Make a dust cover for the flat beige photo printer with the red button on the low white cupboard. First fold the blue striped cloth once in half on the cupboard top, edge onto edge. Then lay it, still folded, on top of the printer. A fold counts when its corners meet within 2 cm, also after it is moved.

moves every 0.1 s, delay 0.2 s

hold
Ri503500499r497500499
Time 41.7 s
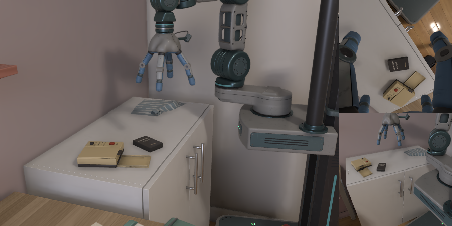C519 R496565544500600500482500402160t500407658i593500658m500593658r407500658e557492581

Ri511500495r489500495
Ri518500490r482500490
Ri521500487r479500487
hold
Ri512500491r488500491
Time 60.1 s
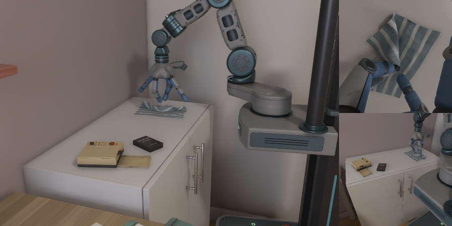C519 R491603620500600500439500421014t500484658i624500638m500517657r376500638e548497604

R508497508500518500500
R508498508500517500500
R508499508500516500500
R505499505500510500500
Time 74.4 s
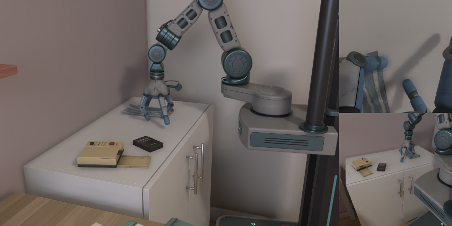C519 R485615595496600498408496462046t500468657i624500638m500533657r376500638e537498593

hold
Rt500498501
hold
hold
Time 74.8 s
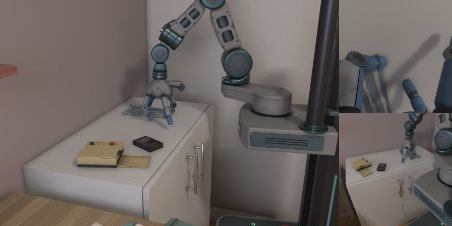C519 R488615594496600498408496462048t500466657i624500638m500533657r376500638e539497593

R505501500
R509501499
R513501498
R515501497
R516501497
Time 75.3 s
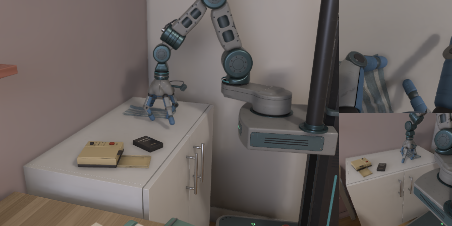C519 R490615594496600498408496462048t500466658i624500638m500533657r376500638e541497593

R516501498
R514501498
R511501498
R507501499
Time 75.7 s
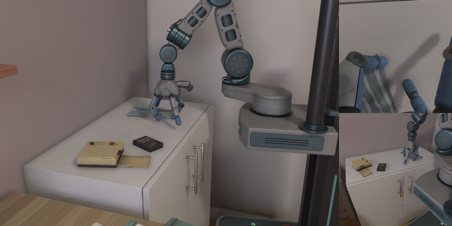C519 R496615593496600498408496462048t500466657i624500638m500533657r376500638e545495593

hold
hold
hold
Re502502505
Re504504509
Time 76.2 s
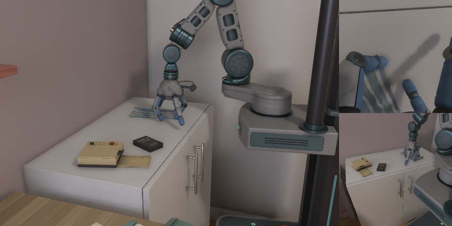C519 R499615592496600498408496462048t500466657i624500638m500533657r376500638e548494593

Re505505510
Re505505510
Re505506509
R500501500t500498500e506506508
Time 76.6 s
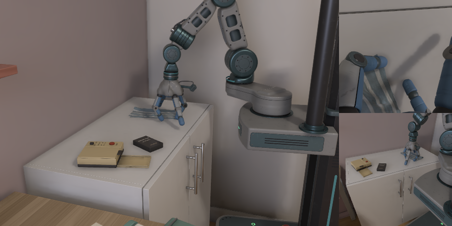C519 R499615592496600498408496462048t500466658i624500638m500533657r376500638e549496596

Re507507507
Re508508506
Re507507504
Re509509504
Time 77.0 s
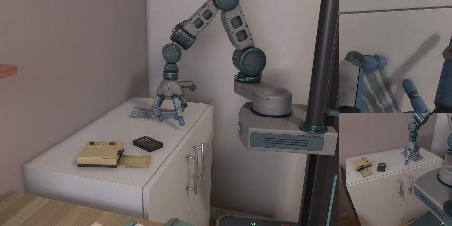C519 R499615592496600498408496462048t500466657i624500638m500533657r376500638e551498599

hold
hold
Rt500500501
hold
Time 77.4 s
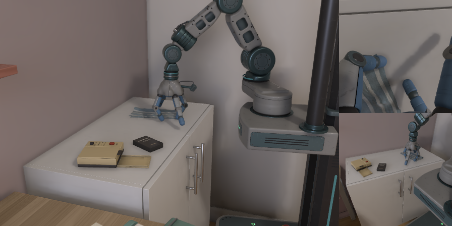C519 R499615592496600498408496462049t500465657i624500638m500533657r376500638e554501600

Rt500501501
hold
R499499499t500501500
R499492499
R499485500500499501500
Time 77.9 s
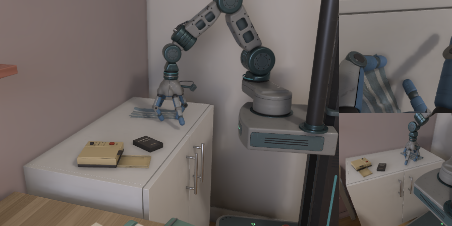C519 R499615592497600498408496462049t500465658i624500638m500533657r376500638e554501600

R500479501500498500500
R499479501500495500500
R497486501500489500500
R496493502500484500500
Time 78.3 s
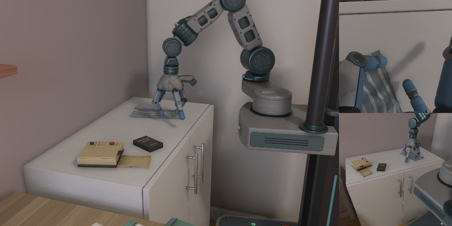C519 R499608592496600498409496460048t500466658i624500638m500533657r376500638e558499601

R494496503501482500500
R492496504501482500500
R489496505501482500500
R487497506500482500500
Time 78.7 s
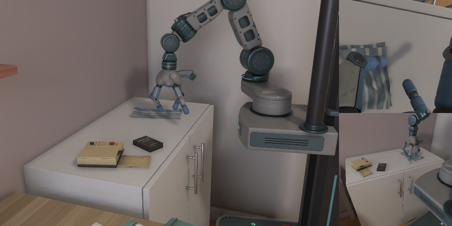C519 R497605593496600498420496439048t500466658i624500638m500533657r376500638e559499601

R486497507500482500500
R486497508501482500500
R485498508501483500500
R484499507500483500500
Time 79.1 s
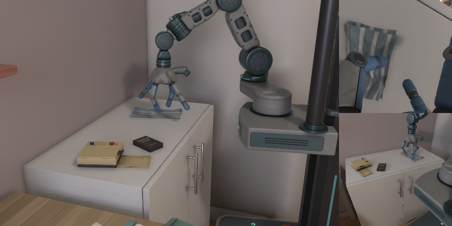C519 R491603596497600497440496420048t500466658i624500638m500533657r376500638e555500602

R485498507500482500500e498523506
R485498507501482501500
R488499507501482501500
R484500505500482501500
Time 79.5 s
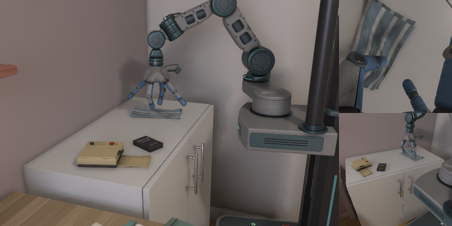C519 R485603599498600497463497407048t500466658i624500638m500533657r376500638e551504603

R486501506500482500500
R489499506501482500500e495519503
R488500505501483500500
R489500505500483501500
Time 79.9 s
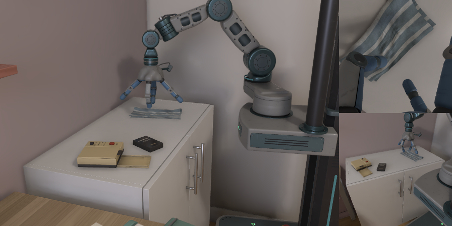C519 R480602602498600497486497401048t500466658i624500638m500533657r376500638e547509605

R487500505500482501500
R487501505501482500500
R488500505501482500500
R488501505500482500500
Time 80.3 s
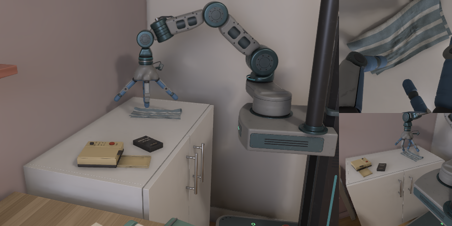C519 R474602604499600497516497401048t500466658i624500638m500533657r376500638e544514606

R488501505500482501500
R487500505501483501500
R487500504501483500500
R488501505501482500500
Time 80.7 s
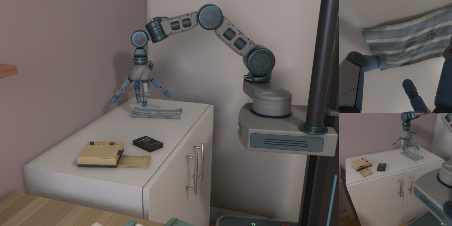C519 R469603606499600497542498409048t500466658i624500638m500533657r376500638e539517606

R488501505500482501500
R488501504500482501500e490509502
R487501504501482500500e489510500
R487502505501482500500e488509500
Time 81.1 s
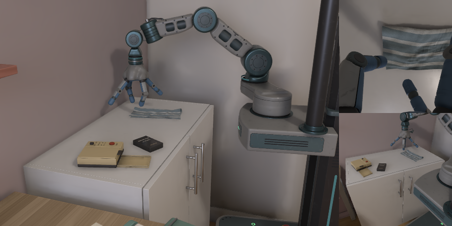C519 R463603608499600498564499423048t500466658i624500638m500533657r376500638e534519607

R487502504501482500500e489509500
R488502504500482500500e490508501
R488502505500483501500e490510502
R487503505501483500500e489513500
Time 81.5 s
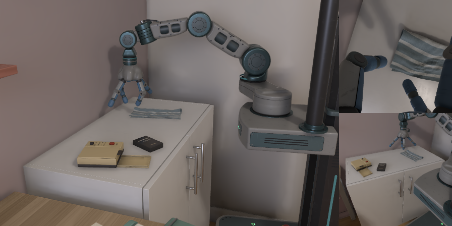C519 R458603610500600499581499441048t500466658i624500638m500533657r376500638e529523607

R487501504501482500500
R489503503500483501500
R491503502500488501500
R494501502501492500500
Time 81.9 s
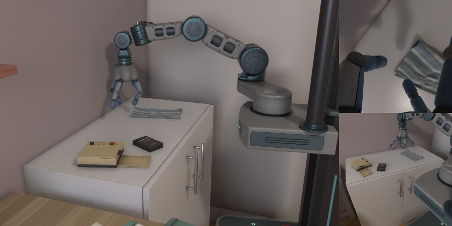C519 R453604612501600499593499464048t500466658i624500638m500533657r376500638e524528607

R492500501500493500500e494516501
R490501501500494500500e494542503
R493501502500492499500
R496500501
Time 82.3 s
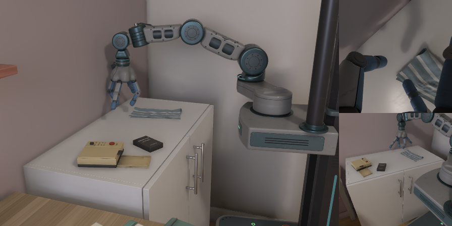C519 R450605613498600500598501478048t500466658i624500638m500533657r376500638e522531608

R498499500499494495500
hold
hold
R507499495499496492500
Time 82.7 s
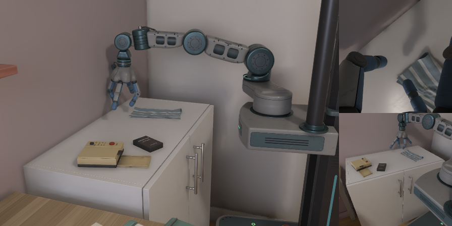C519 R449606614495600501598505481048t500466658i624500638m500533657r376500638e525541608

R517500490499496490500e496515502
R527502487499497488500e500510501
R530505488499499489500e504492501
R526508488498500488500
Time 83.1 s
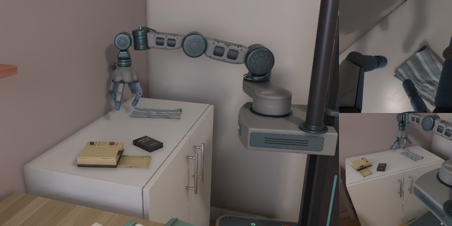C519 R454606610502600499599498484048t500466658i624500638m500533657r376500638e525544609

R519512491498500489500e491483502
R510514495499500493500e492499502
R504514499499500497500e495509504
R501512500
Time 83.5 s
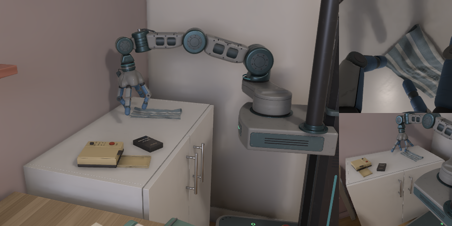C519 R464610606516599498597484485048t500466658i624500638m500533657r376500638e525540609

R500511500
hold
hold
R500502497
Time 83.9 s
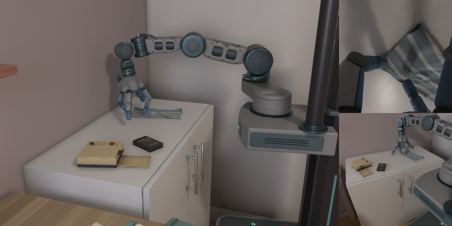C519 R464614606517598497597482485048t500466658i624500638m500533657r376500638e523544610

R501502494t500499500
R502502492
R501501493
R501501495
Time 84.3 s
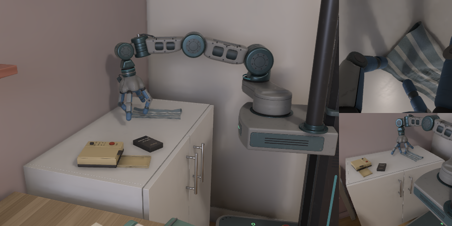C519 R464614605517598497597483485047t500467657i624500638m500533657r376500638e524544609

Rt500498500
hold
hold
R500494500t500498501
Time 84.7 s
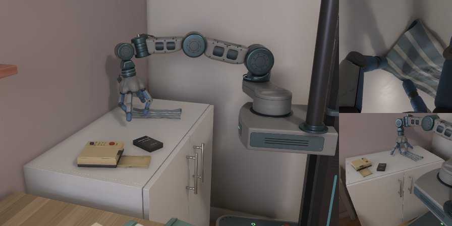C519 R465614603517598497597482485048t500467657i624500638m500533657r376500638e524544608

R500487501500499501500
R499484505501497505500t500500501
R500485509501495510500t500501500
R500490513501494512500
R500495514501495511500
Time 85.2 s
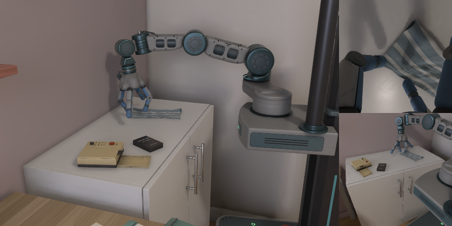C519 R465611603516599497598484486049t500465658i624500638m500533657r376500638e526542609

R499499510501497506500
R500499504
hold
hold
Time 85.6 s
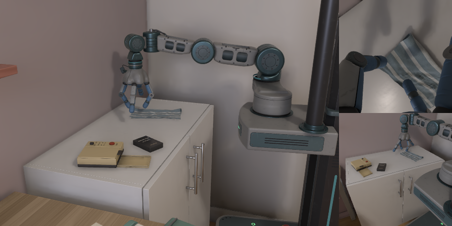C519 R464607609500600500600500493048t500466658i624500638m500533657r376500638e534551611

R499509499t500498500m500503500
R499517498
R499519499
R500515500
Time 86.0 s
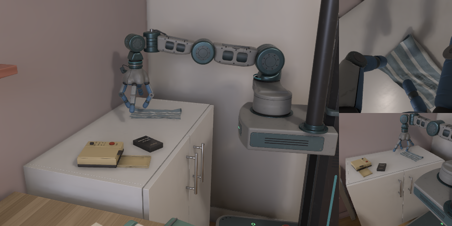C519 R464608609500600500600500494049t500465658i624500638m500534657r376500638e533552611

R500511500
R500509499
hold
R500503500
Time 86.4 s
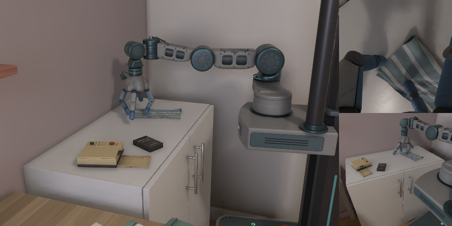C519 R464615609500600500600500494053t500464658i624500638m500536657r376500638e533559611

hold
Rm500500501
Rt500505500m500497501
R502503500m500496501
R503503500t500505500m500496500
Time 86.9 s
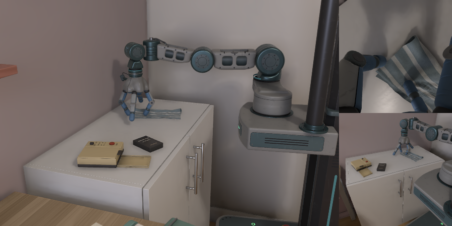C519 R464615608500600500600500494053t500464658i624500638m500536657r376500638e533560611

R504503500t500505500m500496500
R504503500t500505500m500496500
R504503499t500505500
R504503499t500505500m500497501
